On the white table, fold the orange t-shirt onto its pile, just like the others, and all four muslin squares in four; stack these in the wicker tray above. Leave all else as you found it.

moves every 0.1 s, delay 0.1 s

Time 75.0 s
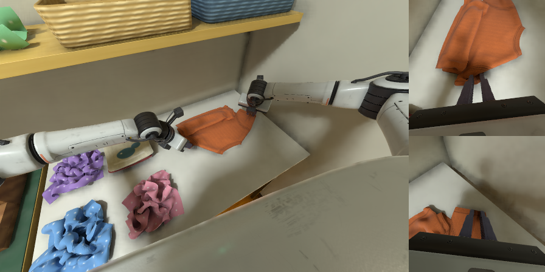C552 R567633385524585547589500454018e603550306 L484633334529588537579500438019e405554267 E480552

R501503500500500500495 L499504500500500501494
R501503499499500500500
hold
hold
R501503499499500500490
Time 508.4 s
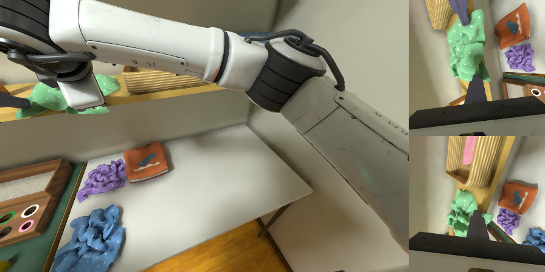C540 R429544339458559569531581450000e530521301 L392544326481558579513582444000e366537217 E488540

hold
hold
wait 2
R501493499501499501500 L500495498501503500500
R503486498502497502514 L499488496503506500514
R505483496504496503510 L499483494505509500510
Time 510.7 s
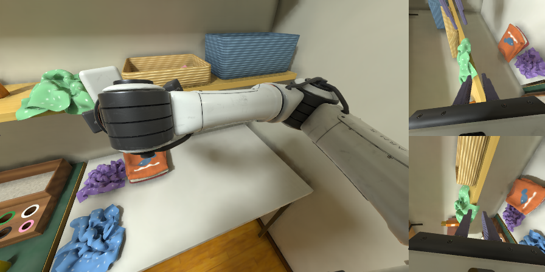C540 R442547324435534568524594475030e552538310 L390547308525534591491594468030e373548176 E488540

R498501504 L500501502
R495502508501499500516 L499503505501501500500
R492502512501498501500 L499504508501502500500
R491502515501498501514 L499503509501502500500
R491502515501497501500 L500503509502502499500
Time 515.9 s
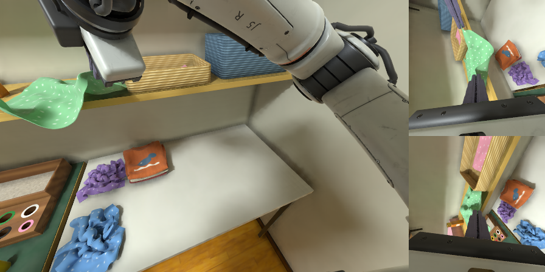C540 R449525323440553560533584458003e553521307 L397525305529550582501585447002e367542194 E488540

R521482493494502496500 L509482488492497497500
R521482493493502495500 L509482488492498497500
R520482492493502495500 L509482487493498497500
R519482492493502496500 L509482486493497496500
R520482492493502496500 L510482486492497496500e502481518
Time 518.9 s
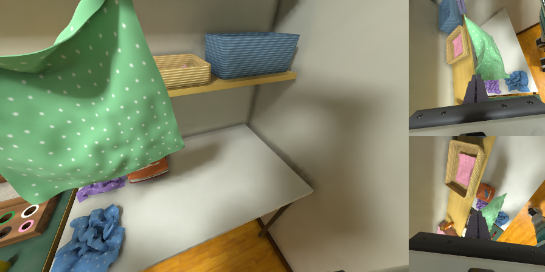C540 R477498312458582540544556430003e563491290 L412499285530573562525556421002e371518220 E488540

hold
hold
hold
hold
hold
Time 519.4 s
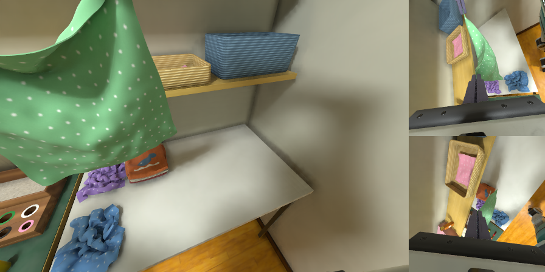C540 R477498312458582540544556430003e563491290 L412499285530573562525556421002e371518220 E488540

hold
hold
hold
hold
hold
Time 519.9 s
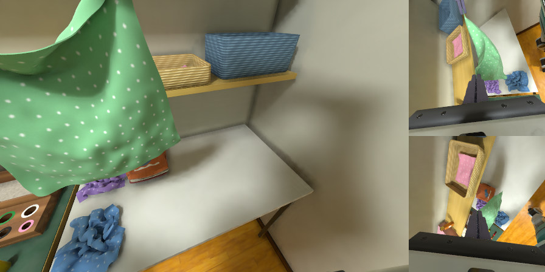C540 R477498312458582540544556430003e563491290 L412499285530573562524556421002e371518220 E488540

hold
hold
hold
hold
hold
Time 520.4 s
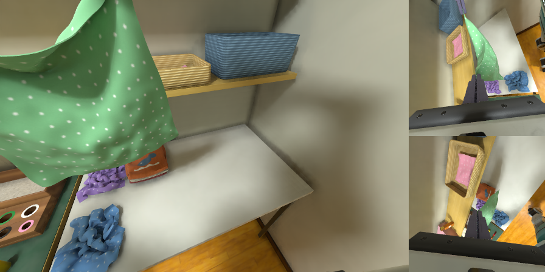C540 R477498312458582540544556430003e563491290 L412499285530573562524556421002e371518220 E488540

hold
hold
hold
hold
hold
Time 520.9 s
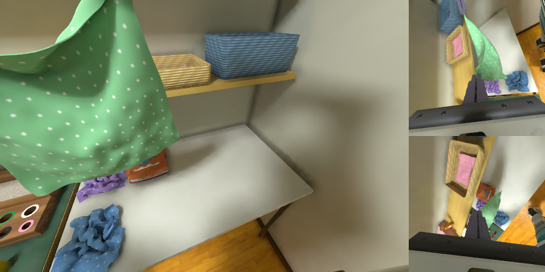C540 R477498312458582540544556430003e563491290 L412499285530573562524556421002e371518220 E488540

hold
hold
hold
hold
hold
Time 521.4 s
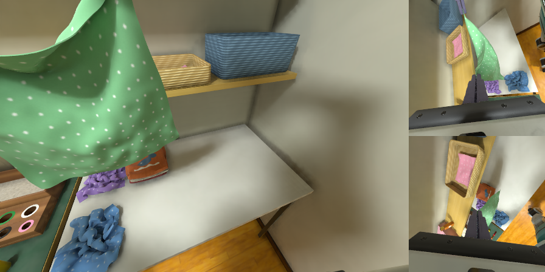C540 R477498312458582540544556430003e563491290 L412499285530573562524556421002e371518220 E488540

hold
hold
hold
hold
hold
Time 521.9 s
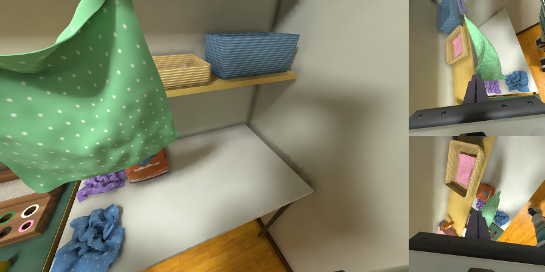C540 R477498312458582540544556430003e563491290 L412499285530573562524556421002e371518220 E488540

hold
hold
R504503504499499498500 L505503500498498500500
R509506508499499497500e506499499 L510506499496495499500
R513508512499499496500e511499498 L515508498494493498500
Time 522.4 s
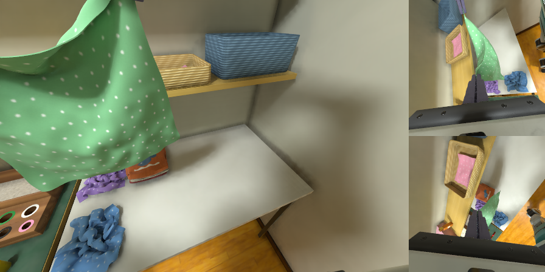C540 R479499313460583539546555430003e563491290 L414499285529574561526555421002e371517221 E488540

R516510513499498495500e510502501 L519510497493492497500
R516511515499498495500e508504504 L520511497492491497500
R516512516500498495500e509503502 L520512498492491497500
R515512515500498494500e509500499 L520512498492491497500e505489502
R514511514499499494500e506501500 L520512497492491497500e506488501
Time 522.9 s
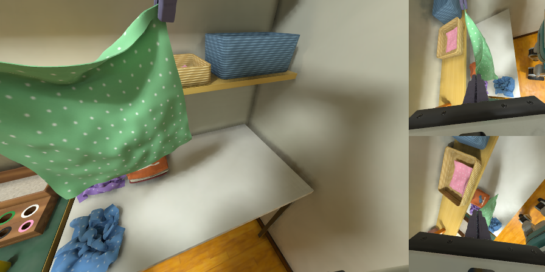C540 R487505321466587536553550431003e569492290 L424505283523581554542542420002e373513223 E488540

R513511513499499495500 L520511497493491498500
R512513514500498495500 L519512498493491498500
R511513514500498494500 L520512498492491497500
R509513513499498494500 L520513498492491497500
R507512513499498495500e499500500 L519513498492490497500
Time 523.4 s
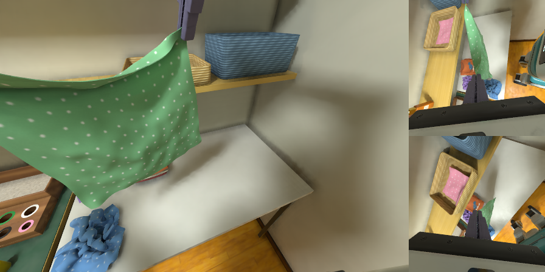C540 R494512328474590534560543433003e571494292 L435512282517587545558528424002e376508226 E488540

R506513513500498495500e500497497 L520513498492491497500
R504512512501497495500e499499500 L520513498493491496500
R502512512502496495500 L520513498493491495500
R502513512503494494500 L520513498493491495500
R501513513504493494500 L520513499494491494500
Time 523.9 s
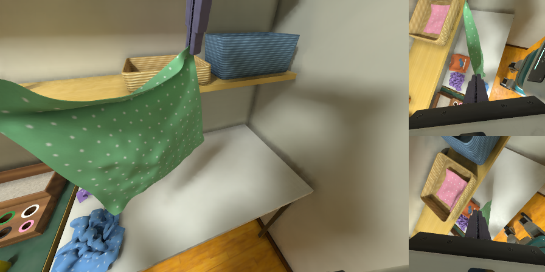C540 R496519335481592534569537437003e570495292 L446520281516592535573513433002e381503232 E488540

R501513513504493495500 L520513499494492494500
R500514513503492495500 L520513499494492494500
R500513514503492495500 L520513499494491494500
R500513514504493495500 L519514499494491494500e504497503
R499514513504493495500 L520514499494491494500
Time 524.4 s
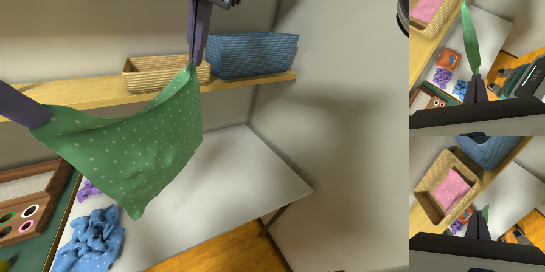C540 R497526343486592537580533450003e569498295 L457527280521594528584498445002e383502236 E488540

R499514513504492495500 L520514498494491494500
R499514513504492495500 L520514500493491494500
R499514513504493495500 L520514500493492494500
R498514512504493495500 L520514500494492494500
R498515511504492495500 L520514501494491494500
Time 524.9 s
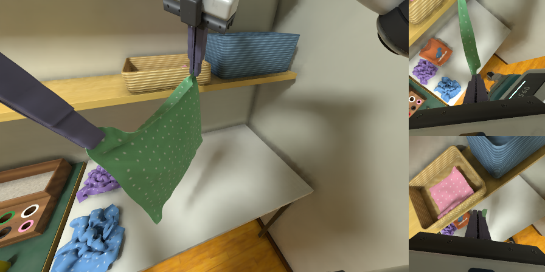C540 R496534350489590542590527465003e569501297 L469535280527594519591482462002e386500240 E488540

R498515510504492495500 L520515501494491494500
R499515510504493495500 L520515502494491494500
R498515509505492496500 L521515502495491493500
R497515508506491497500 L521514503496491492500
R495515507506491498500 L521515503496491492500
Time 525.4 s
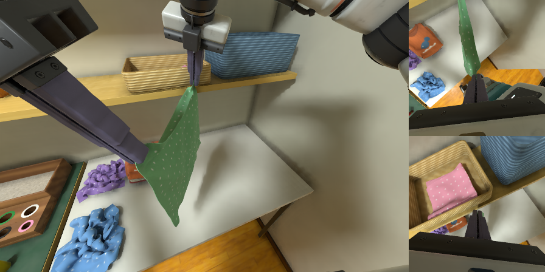C540 R495542355491588547595521479003e569505300 L479542280534593515593470479002e389501244 E488540

R494515507507490499500e509513506 L521515504497491492500
R494515507507490500500 L521515505498491492500
R494515506507490500500 L522515505497491492500
R491519506507490499500 L522516505497491492500
R488526507506490498500 L520517507497491492500
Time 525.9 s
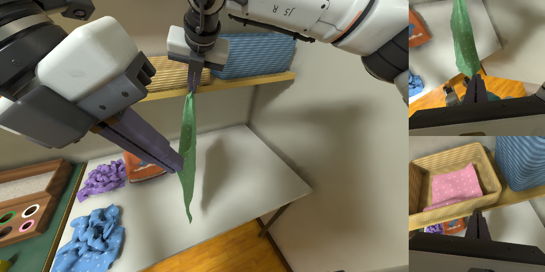C540 R492548359482579558598521502003e574511303 L492552283545588516589454499002e390503250 E488540

R484533508504489497500 L519518510497491492500
R481541509502488496500 L518519511497491492500
R495505507499500499500 L496502506499500499500 B500500500
R495505507496502500500
L491496503
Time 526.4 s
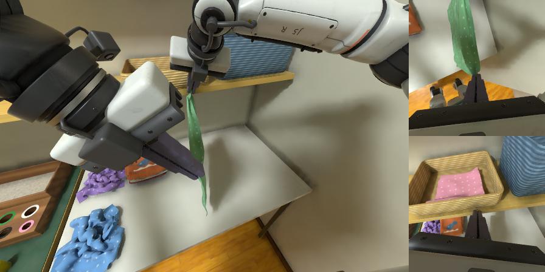C540 R492548358479573564598519511002e579513302 L498557285550584518585448509002e392503252 E488540

hold
hold
hold
hold
hold
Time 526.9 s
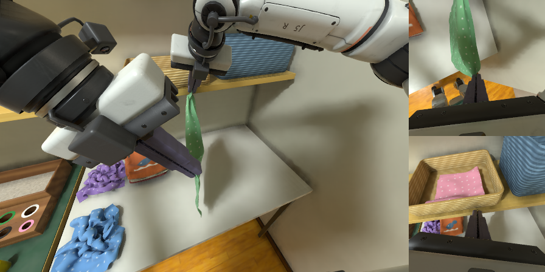C540 R492548359478573565598519512003e579513302 L498557285550585518585448508002e392503252 E488540

hold
hold
hold
hold
hold
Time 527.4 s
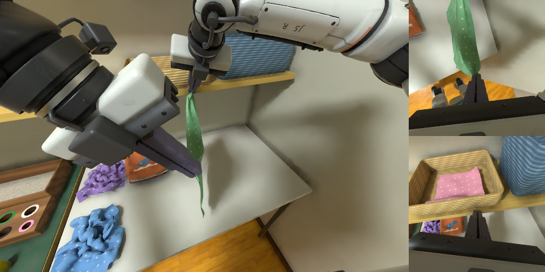C540 R492548359478573565598519512003e579513302 L498557285550585518585448508002e392503252 E488540

hold
hold
hold
hold
hold
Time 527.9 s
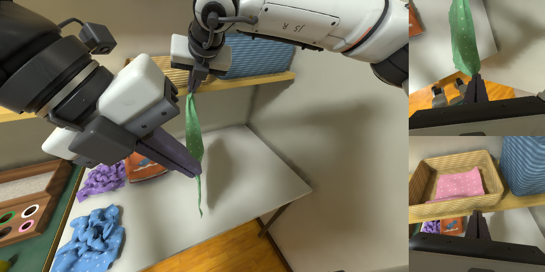C540 R492548359478573565598519512003e579513302 L498557285550585518585448508002e392503252 E488540

hold
hold
hold
hold
hold
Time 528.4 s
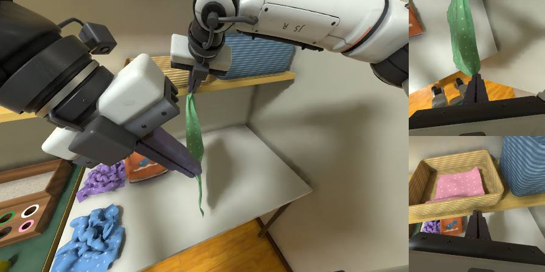C540 R492548359478573565598519512003e579513302 L498557285550585518585448508002e392503252 E488540

hold
hold
hold
R498504502501500500500 L499502503
R500503495501499500500 L500502503
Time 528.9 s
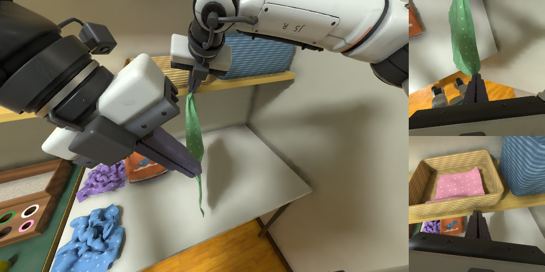C540 R492548359478573565598519512003e579513302 L498557285550585518585448508002e392503252 E488540

R502503489 L502502502499499499500
R504502486500499500500 L504503501499498499500
R503504490501498500500 L504505501500498498500
R500511497501497499500 L504507502500497498500
R497520500500497499500 L505509502499497498500
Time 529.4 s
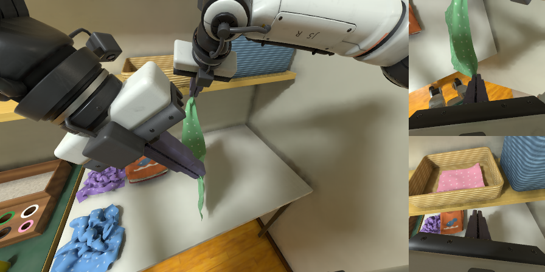C540 R494550354476572566597518515003e583513301 L500559285552584518584446511002e393503253 E488540

R495526499500497499500 L506511502499498498500
R495528499501497499500 L506512502499497497500
R495527498501497500500 L505512502499497497500
R495522498501497500500e500508503 L505510501499498498500
R495516500502497499500e499504502 L506508501499498498500
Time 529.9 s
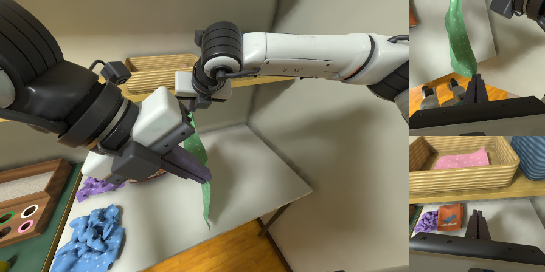C540 R491564353474571565596517521003e584519303 L503565286554582519580443516002e394504254 E488540

R493510505502496499500 L506506502499497498500
R490506510502496500500 L506505502499497497500
R488504516503497500500 L506504502499497497500
R488503521503497500500 L505504502499497497500
R490502519502497500500 L504502502500497498500
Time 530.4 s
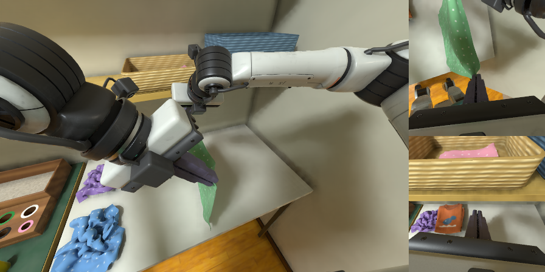C540 R486569358471569566595514527003e581522305 L506568287557580521577440522002e395504256 E488540

R493500513502498500500 L503501501
R496499507 L502501500
L501500499499500499500
hold
hold
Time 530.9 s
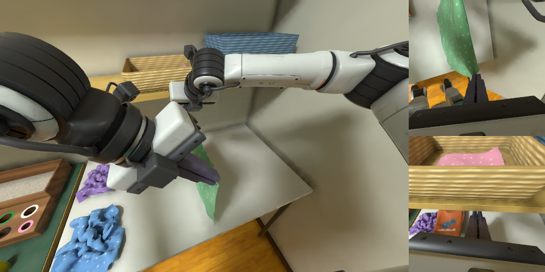C540 R483569363469568567594514530003e579524306 L507568288557579522575438524002e396504257 E488540

hold
hold
hold
hold
hold
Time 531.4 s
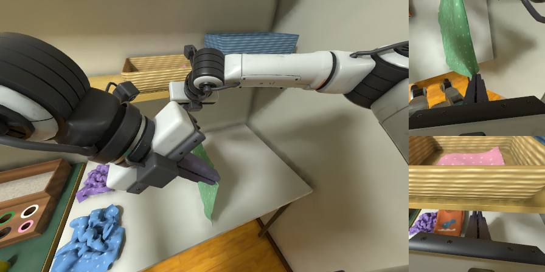C540 R483569363469568567594514530003e579524306 L507568288558579522575438524002e396504257 E488540

hold
hold
hold
hold
hold
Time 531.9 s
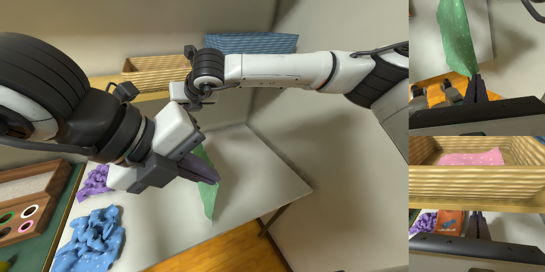C540 R483569363469568567594514530003e579524306 L507568288558579522575438524002e396504257 E488540

hold
hold
hold
R504502500 L505504498499501501500
R509504500 L509509498
R514508501501500501500 L513513500498500502500
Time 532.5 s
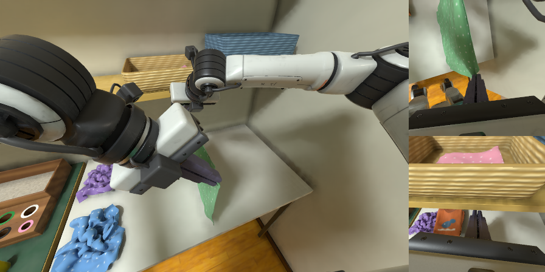C540 R485570363469568567594514530003e579524306 L509570288557579522576439524002e397504257 E488540

R515511502 L515515502498500502500
R516513504501500501500e516507497 L516516503
R516514505501501502500e517507496 L516516503
R516515506501501502500e517509496 L517516504e521497511
R517516506501500502500 L517515504
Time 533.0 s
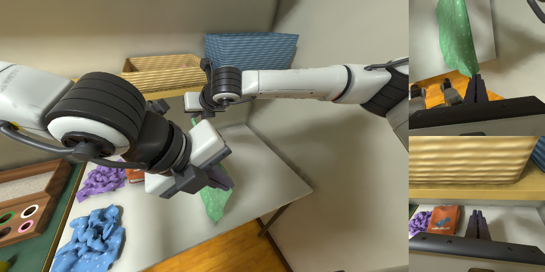C540 R493576364468566568594515530003e588527304 L517578289555581521577441525002e407502264 E488540

R517517506501500502500 L517515504
R516517506 L517516504
R516517507 L516516505
R516516507501500500500 L516516504499501499500
R516515507 L517516504499501498500
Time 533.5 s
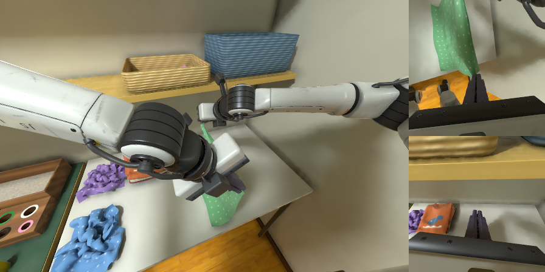C540 R502586367467565568594517530003e596534302 L526587292555581521577441525002e419502270 E488540

R516515506 L517516504
R516516506500500499500e510504495 L517515504499501498500
R517516507 L517516504
R516515507500500499500 L517516504499501498500
R516516507500500498500 L517516504499501498500
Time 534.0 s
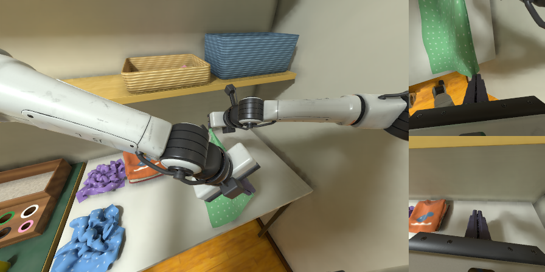C540 R511595370468566568594515530003e602537299 L535595295557580519576440524002e428508277 E488540

R516516507500500497500 L517516504500501498500
R517515507500500497500 L517516504500501498500
R517515506500500496500 L517516504500501498500e516512507
R516515506500500496500 L517516504
R516515507500501496500 L517516504500500498500
